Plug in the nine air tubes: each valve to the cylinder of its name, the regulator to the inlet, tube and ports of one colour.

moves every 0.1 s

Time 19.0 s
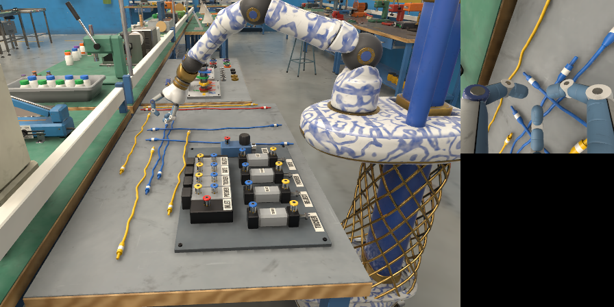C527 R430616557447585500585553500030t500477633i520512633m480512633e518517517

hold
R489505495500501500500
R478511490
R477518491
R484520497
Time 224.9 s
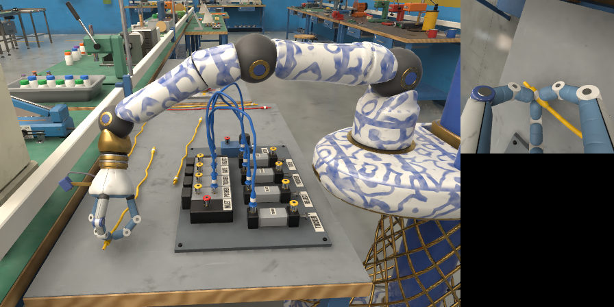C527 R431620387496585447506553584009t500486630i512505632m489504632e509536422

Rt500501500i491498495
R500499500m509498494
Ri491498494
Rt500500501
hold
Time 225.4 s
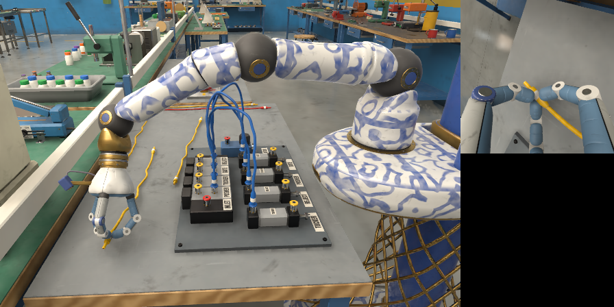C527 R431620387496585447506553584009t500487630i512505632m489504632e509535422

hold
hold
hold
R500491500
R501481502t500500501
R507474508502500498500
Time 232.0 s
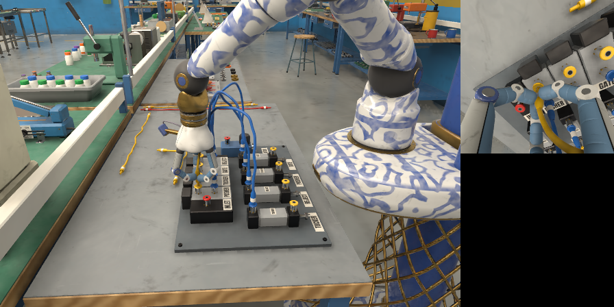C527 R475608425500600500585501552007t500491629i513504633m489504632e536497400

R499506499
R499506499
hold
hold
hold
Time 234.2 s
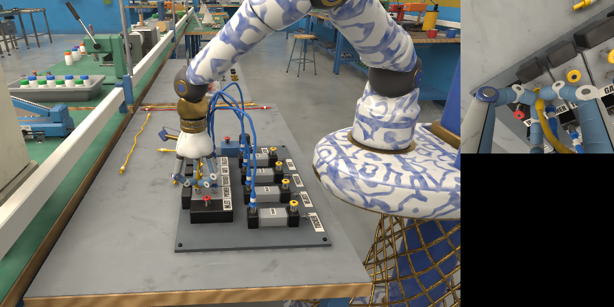C527 R475611425500600500585500552006t500491629i512505633m489505633e535500399

Rt500490504i504505500m494505500
Rt500491503i504505501m494505501
Rt500497501i504504501
Ri501501500m499501500
Rt500498500i502501500m498501500
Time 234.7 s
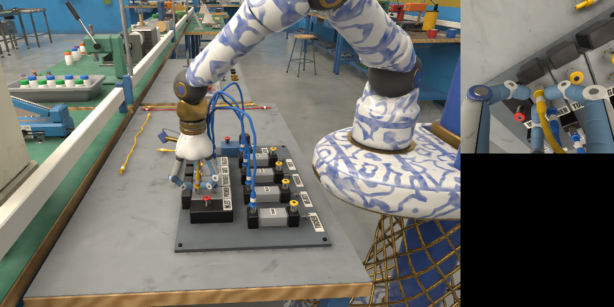C527 R475612424500600500585500553022t500481633i517510633m483510633e534500399

R500495500t500496500i503501500m497502500
R500491500
R500493500m498501500
R500497500
hold
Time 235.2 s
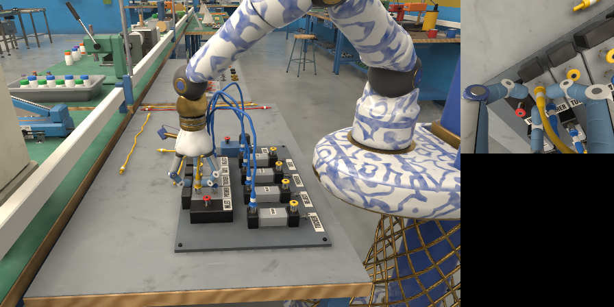C527 R475610424500600500585500553029t500477633i520511633m480511633e535499399

hold
hold
Re499499503
Re497492513
Re496486525
R500500501e495484531
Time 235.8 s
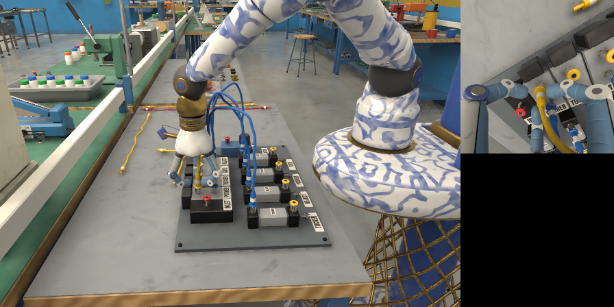C527 R475610424500600500585500553029t500477633i520511633m480511633e535496404

R501500500e495486532
Re495489531
R500500499e495492530
Re495494528
hold
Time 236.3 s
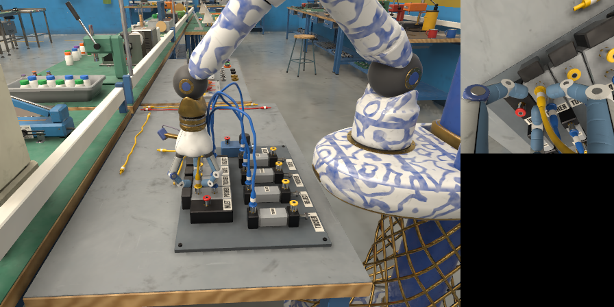C527 R475610424500600500585500552029t500477633i520511633m480511633e533490419

hold
hold
R492497498
R482493495
R472490493
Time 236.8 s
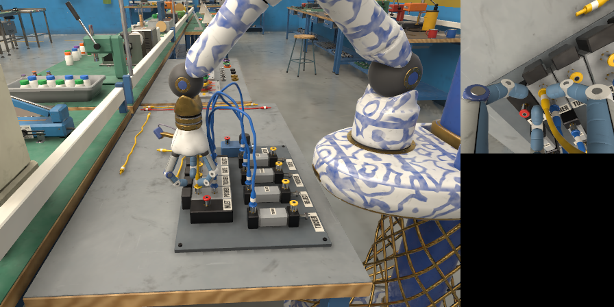C527 R472608423500600500585500552029t500477633i520511633m480511633e531491420

R465488494500498500500
R466489497501488501500e486513505
R469490499501477502500
R475492501502470503500
R478493501502467503500
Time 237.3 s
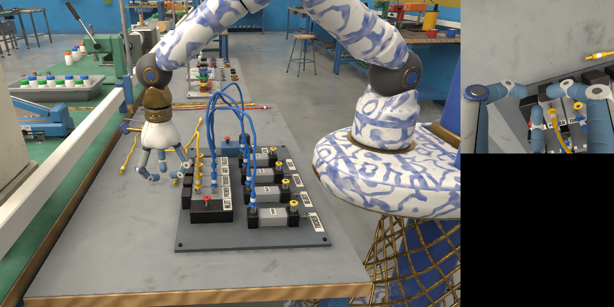C527 R455603422498600502567500574029t500477633i520511633m480511633e525497422

R481494502503466503500
R483495504503466503500
R485495504503466503500
R486495505504467502500
R486495505505466502500
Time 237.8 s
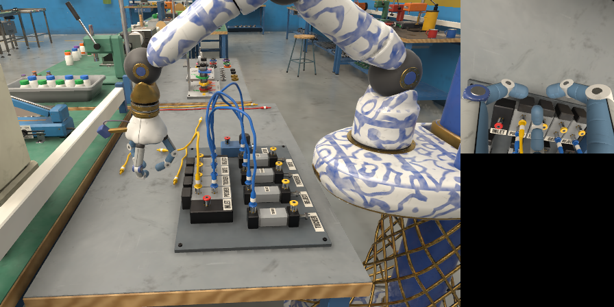C527 R446600424491600505512496599029t500477633i520511633m480511633e523499426

R487495506505467502500
R488496506505467501500
R488496506506467501500
R488496506507467501500
R489496507507467501500
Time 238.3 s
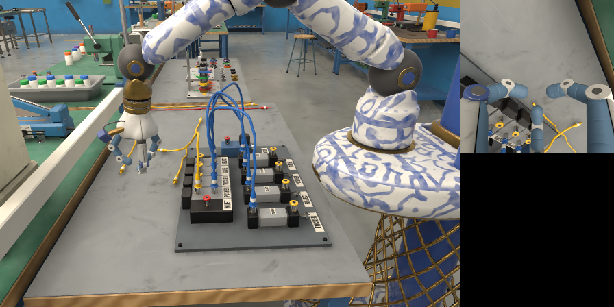C527 R440598428486599509454486588029t500477633i520511633m480511633e521501430

R490496507507466500500
R490496508508467500500
R490496507508467500500
R490496507508467499500
R490497508509468499500
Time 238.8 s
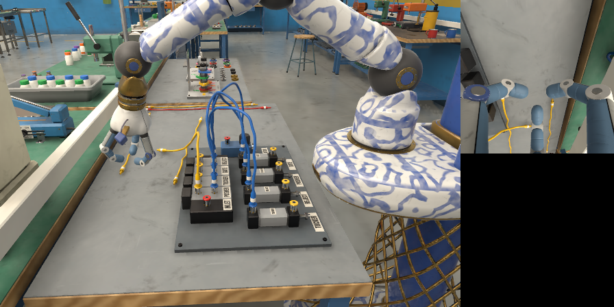C527 R434596432480597512413477543029t500477633i520511633m480511633e520502434

R491497509509468499500
R491497509510467499500
R492498509510467498500
R492499509511468498500
R493499510511468498500
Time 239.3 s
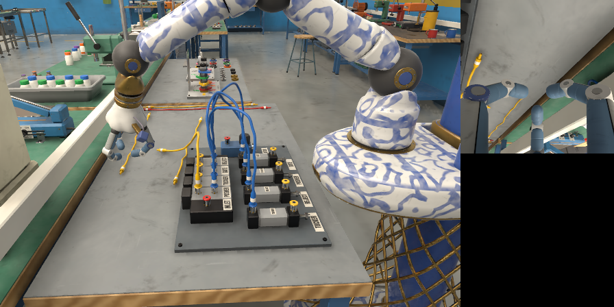C527 R429595437475595517404477484029t500477633i520511633m480511633e519503438

R493499510511469497500
R494499512511469497500
R494500511512469497500e499503511
R494501512513468496500
R495502512513469496500
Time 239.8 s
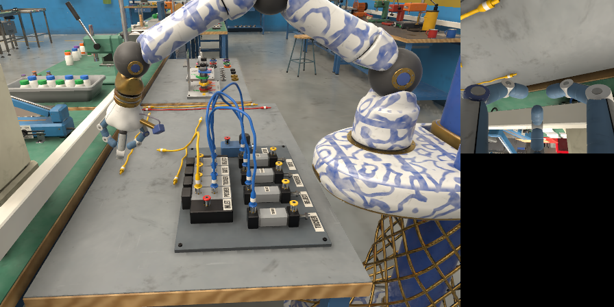C527 R426595443470593521428493431029t500477633i520511633m480511633e518505443

R495502512512469496500
R496501512513469496500
R496502514514470495500
R496503513514470495500
R497504514514470494500
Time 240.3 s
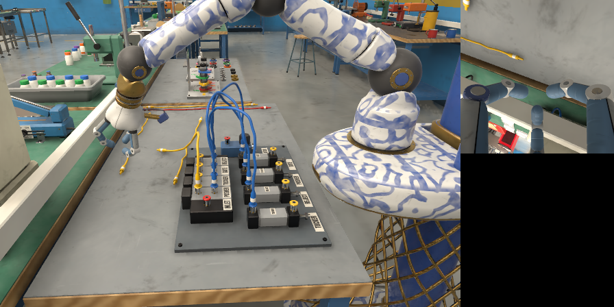C527 R424596450466590525476518405029t500477633i520511633m480511633e518506447

R498504515515470494500
R498504515515470494500
R498505516515470493500
R498506516515471493500
R499507518516471493500
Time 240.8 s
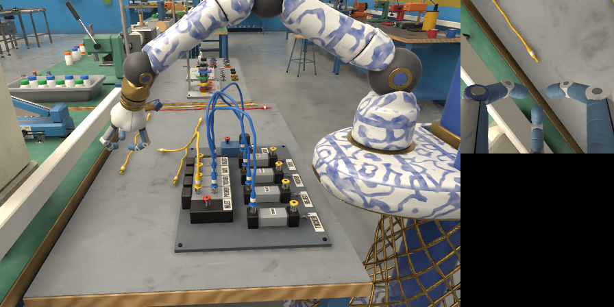C527 R422598458462588530530542415029t500477633i520511633m480511633e518507451

R499508520516472493500
R499510526514474493500
R498512534512479494500
R498516545507487497500
R497519551503495499500
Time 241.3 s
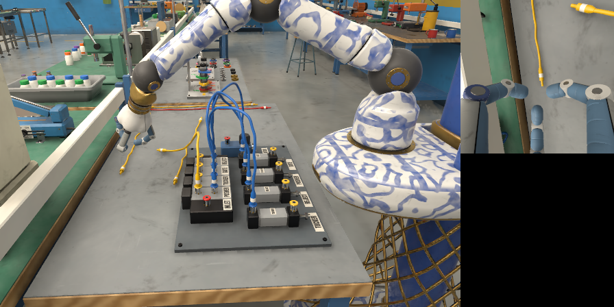C527 R422604474459585533565553445029t500477633i520511633m480511633e517511459

R497519552
R497517545
R498514538
R499512531
R499509524
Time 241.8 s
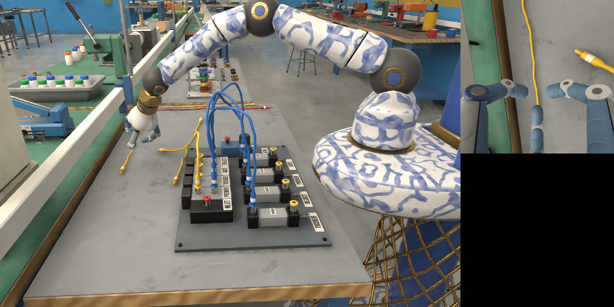C527 R421613496459585534566553446029t500477633i520511633m480511633e517520470

R499507517
R500504510
hold
hold
hold
B499500500
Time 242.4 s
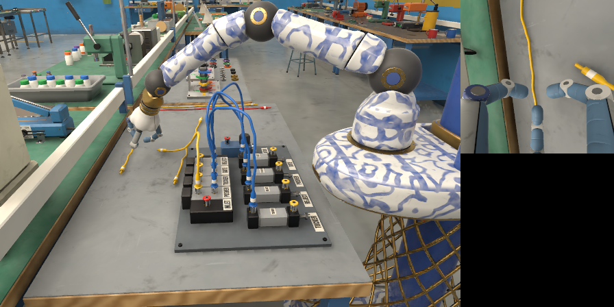C527 R421615501459585534565553446029t500477633i520511633m480511633e517523473

B490500500
B475500500
B460500500
B452501500
R500499500 B452501500
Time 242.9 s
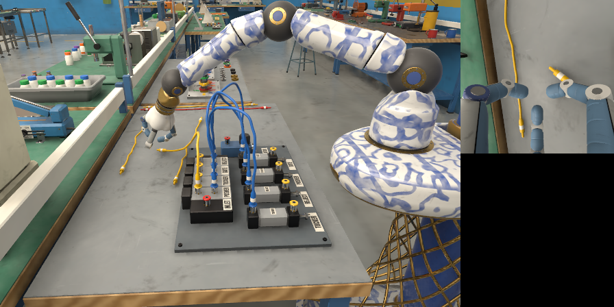C527 R435615502459585534565553446029t500477633i520511633m480511633e532523473

B461500500
B477500500
hold
hold
hold
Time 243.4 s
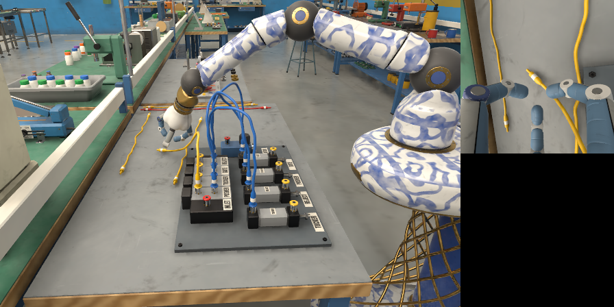C527 R446615502459585534566553446029t500477633i520511633m480511633e542523473

hold
hold
hold
hold
hold
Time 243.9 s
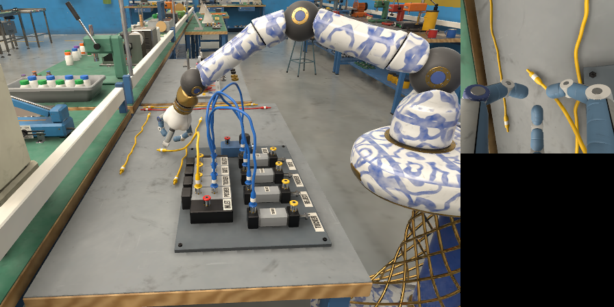C527 R446615502459585534565553446029t500477633i520511633m480511633e542523473

R490507507500498500500
R482515514500497500500
R483522515
R488522510
R494519504
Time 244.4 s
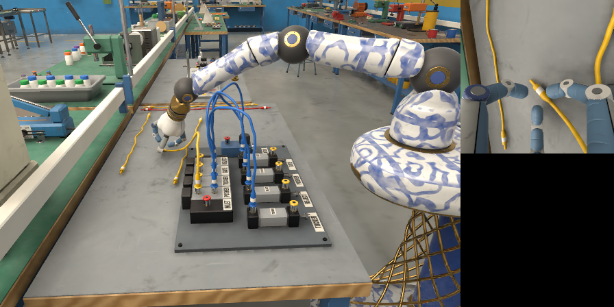C527 R439623507459585533567553448029t500477633i520511633m480511633e539537475

R498516502
R500511501
R499507500
hold
hold
Rt500504500i498500501m502499501
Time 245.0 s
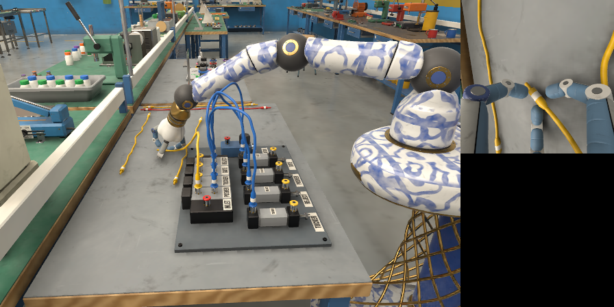C527 R439627508458585533567553448028t500477633i520510632m481511632e538542474

Rt500506500i496499501m504498501
hold
Rt500504500i495498500m504498500
Rt500504500i495498500m504498500
Ri495498500m504498500
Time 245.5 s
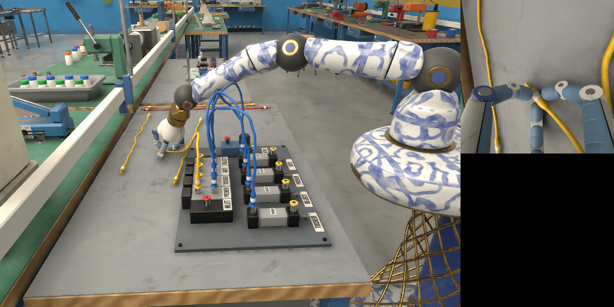C527 R439627508458585533567553448015t500485633i513507633m486507632e538542474

Rt500499500i496498500m504498500
Ri495498500m500501500
Rt500501499i498499498m502499498
Rt500505498i495498496m505498496
Rt500505497i495498495m507498496
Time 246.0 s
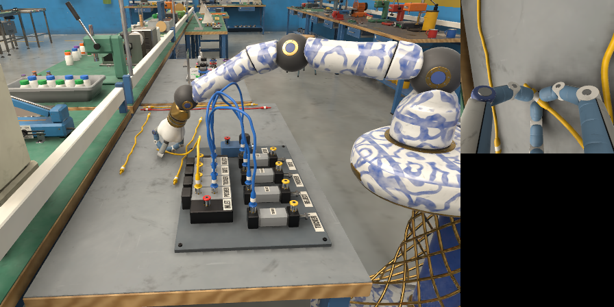C527 R439627508458585533567553448011t500486631i511506632m487506632e538542474

Rt500503499i495498497m506498497
hold
R501497500i495498497m506498497
R501492500t500502500i494498496m507498496
R500488500i493498496
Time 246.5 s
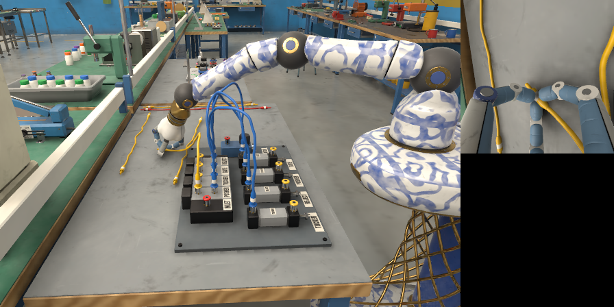C527 R439625508458585533567553448009t500488631i511505632m488505632e539541474

R500486500t500502499i492498495m508498495
R500483500
R500482500
R500487500t500501500
Ri491499495
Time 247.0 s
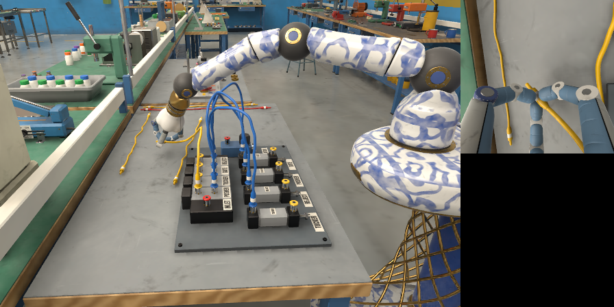C527 R439618508458585533567553448008t500489630i511505632m488505632e540535475

hold
hold
R500489500m509498495
R500479499
R502469495499501499500
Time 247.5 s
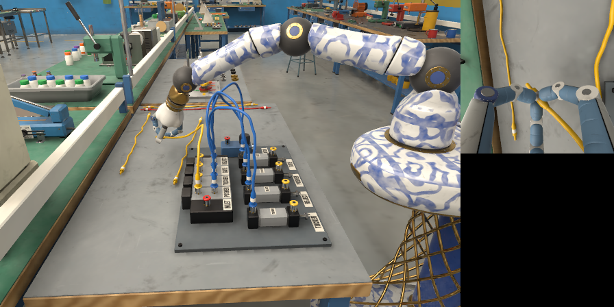C527 R439613507458585533567553448008t500489630i511505632m488506632e540532475

R505464488497502498500
R510459478494505496500i490499494
R514455470491507494500
R517454463487510492500t500500501m509498494
R519454459484512491500i491500495
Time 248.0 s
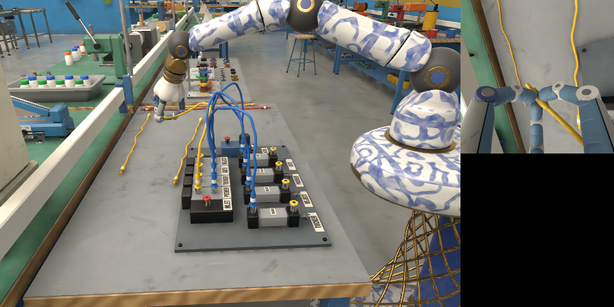C527 R446591493469592523563538433008t500489631i511505632m488506632e544517472

R519454456482514490500t500499501
R519455456481516489500
R520455456479517488500m509499494
R520456457478517489500
R521455456477518490500
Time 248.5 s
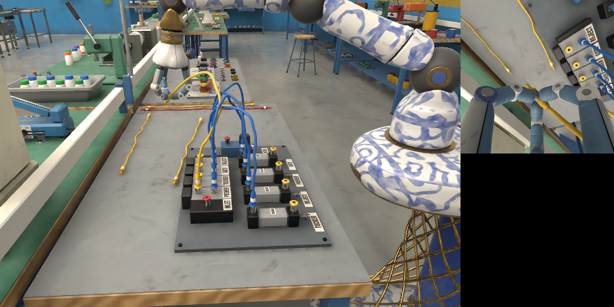C527 R456568470488599495544501410009t500488631i511505632m488506632e544511467

R522455457477519490500
R528457460477520490500
R534460465477520490500i490501495e525473521
R546466475477519491500e543462533
R556474485478519492500e558456536
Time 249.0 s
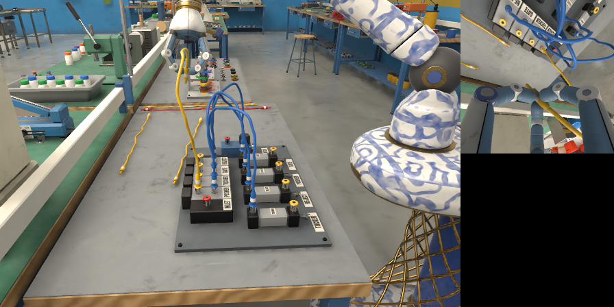C527 R474548451493591459509460409009t500488631i511506632m488507632e555499473

R564484496479519493500i491500495
R566492505480518494500
R567497511482517495500
R567499513485515494500
R564502513487512486500
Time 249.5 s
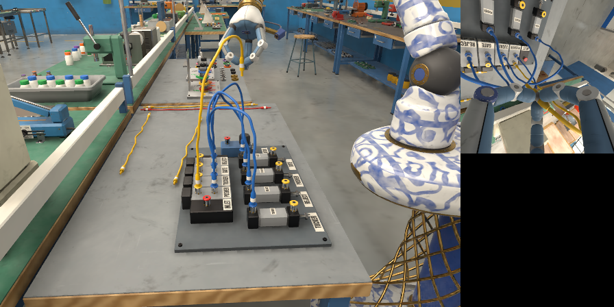C527 R508545453485577438478436426009t500488631i511506632m488507632e592478483

R559507512489509478500
R552521511492505480500
R546536509496502488500m510498494
R532549506500500503500
R518558503502499516500
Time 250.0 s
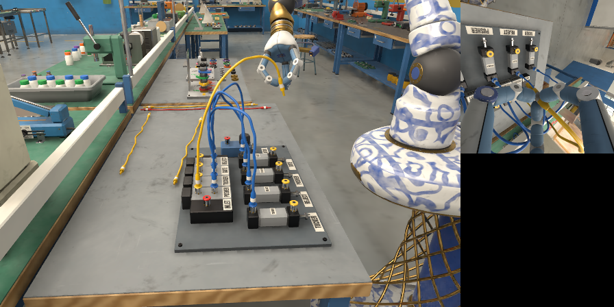C527 R530562456492572432464434434009t500488631i511507632m488506632e603476484

R508560500503499518500
R503557498503500512500
R499553496502500506500
R498548493
R498540493
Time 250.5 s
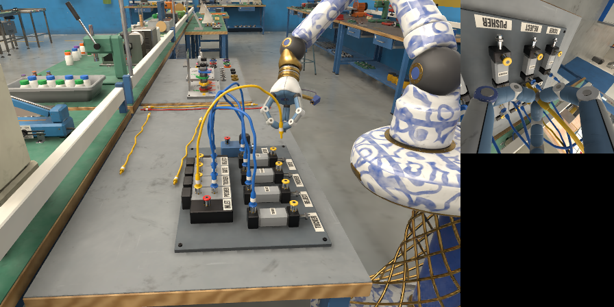C527 R530590454481572433475430433009t500488631i511507632m488506632e602488498

R499533493
R499526496
R500520499
R500511500
hold
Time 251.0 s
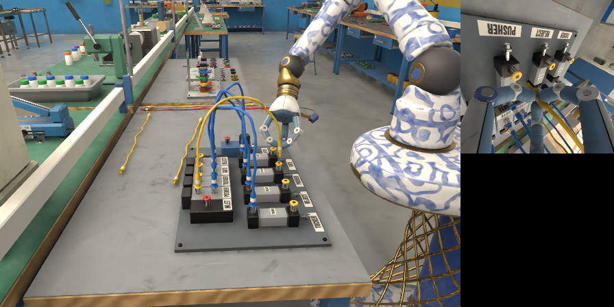C527 R530601453481572433475431432009t500488631i511507632m488506632e596496504

hold
hold
hold
R501506503499500504500
R502513506498500507500
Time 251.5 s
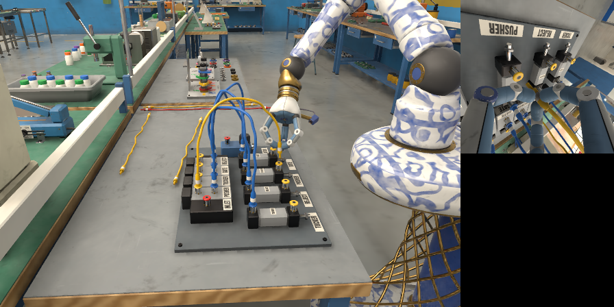C527 R530602454478571433477430433009t500488631i511507632m488506632e597497505

R502513506498500506500
R501509502
R498506498
R496505497
R497504499
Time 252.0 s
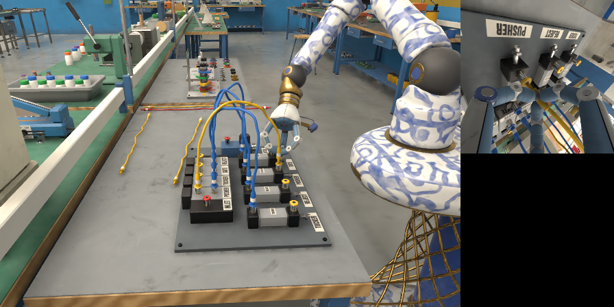C527 R529607454476569432480428434009t500488631i511507632m488506632e598503510

R500503500
R501502500
Ri492498495
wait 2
R500501500507500498500
R500501499514500495500
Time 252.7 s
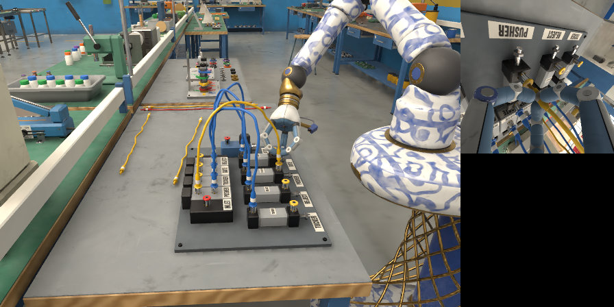C527 R530607455477572434479430431010t500488631i511507632m488506632e596502508

R500500499518500494500t500503498i494495495m507496495
R501500500518500494500
R501500500518500494500t500502498
R500500499518500494500
R500500499518500494500
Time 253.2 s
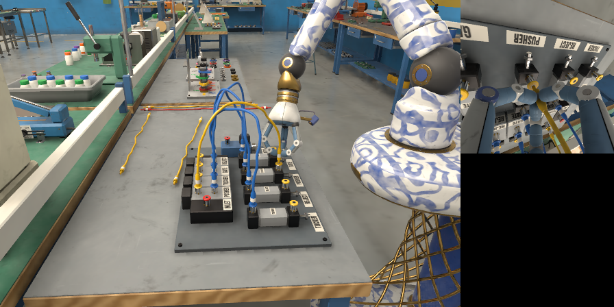C527 R530608455486591460473458414007t500491629i511505631m488504631e585484487

R501500500518500494500
R501500500518500494500
R500500499518500493500
R500500499518501493500
R500500500517500494500
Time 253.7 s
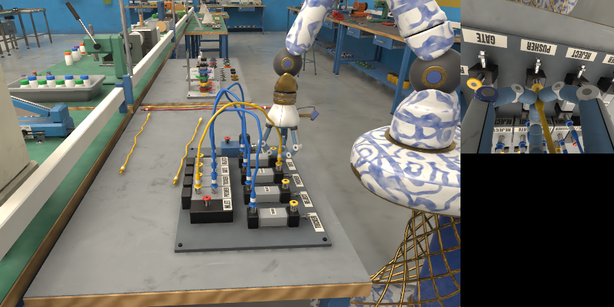C527 R530608455497599490469489406007t500490629i511505631m487504631e575477462

R500500500512500497500
hold
Rm508498496
hold
Rt500502499i492497495m509497495
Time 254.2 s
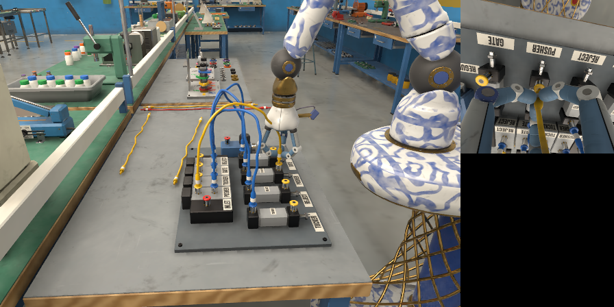C527 R530608455499600500468500405008t500490630i512505631m487505631e573476454

R500501499t500505497i488495492m512495492
R499501498m513495492
R499502499
R500503500
R501505500m513495491
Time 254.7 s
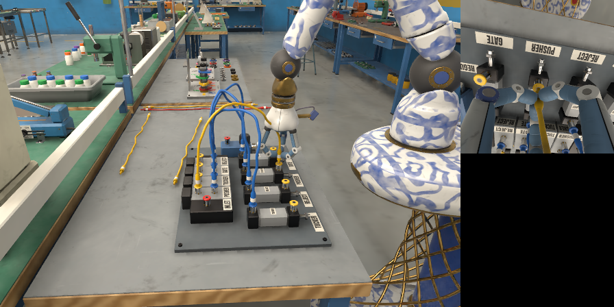C527 R530608455499600500468500405007t500491629i512505631m488504631e573476454

R501506500
R500505500
Ri487495492
hold
hold
R501503501t500508494i481492485m519492485
